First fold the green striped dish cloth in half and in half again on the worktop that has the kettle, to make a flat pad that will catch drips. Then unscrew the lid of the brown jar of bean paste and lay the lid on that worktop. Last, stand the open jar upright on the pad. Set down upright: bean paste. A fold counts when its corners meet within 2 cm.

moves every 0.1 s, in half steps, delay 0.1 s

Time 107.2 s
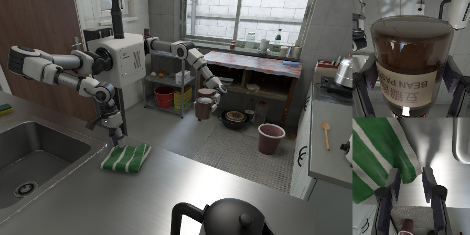C530 R439638440515598488422519559031e356560459 L534623492451500413587500451080e514577585

R493484505502500506500
R498474501507500510500
R499468503510500513500
R501468502509500511500
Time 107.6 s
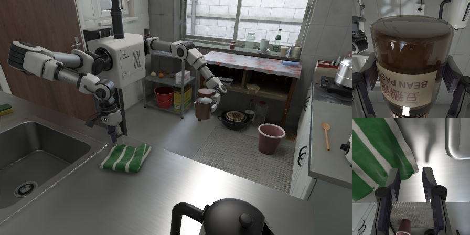C530 R438634440509599493421511560031e362549461 L534623492451500413587500451080e514577585

R499478503505500507500
R497488503502500504500
hold
R497496503
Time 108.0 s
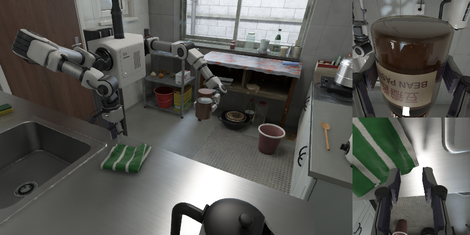C530 R439631440505600495420507560031e366544462 L533623492451500413587500451080e514577585

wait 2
R497504512503494501500
R494510522504488505500
R491516530503482507500
R493520534503482507500
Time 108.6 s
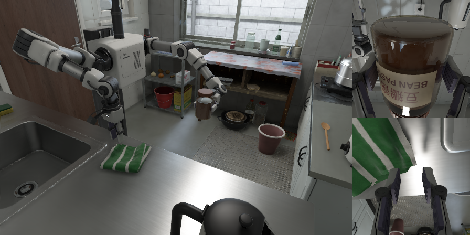C530 R438633443503600497417504556031e368543462 L534623492451500413587500451080e514577585

R496524526504486505500
R497524512
R500518504
R503510501500500500500
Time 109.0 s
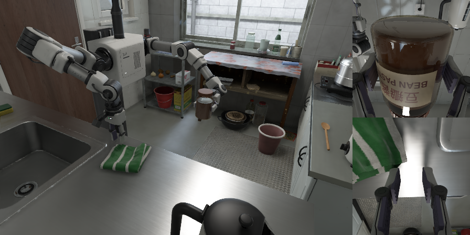C530 R438638446500600500413500549031e372543461 L534623493451500413587500451080e514577585

R506506499
R509504500
R509504500
R508504499
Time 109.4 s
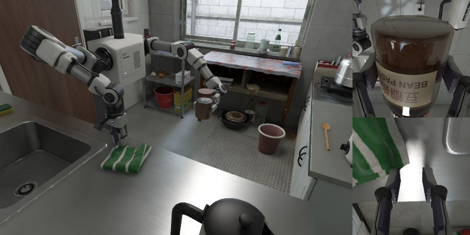C530 R440640446500600500413500549031e377541461 L534623493451500413587500451080e514577585

R506502499
R503500501
R501500502
hold
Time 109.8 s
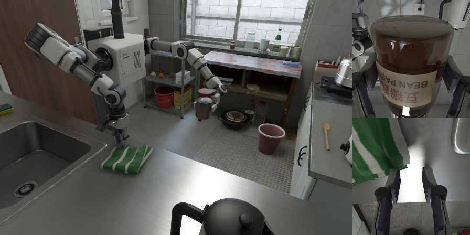C530 R441641445500600500413500549031e379540462 L534623493451500413587500451080e514577585

hold
R497500503
hold
R497498503
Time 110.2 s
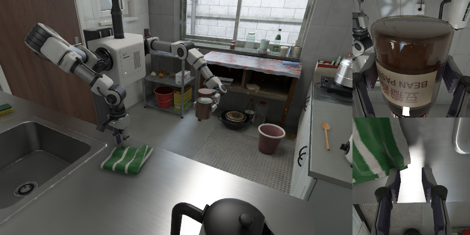C530 R442641445500600499413500549031e379540462 L534623493451500413587500451080e514577585

R495496504
R495490504
R495480504
R496468506
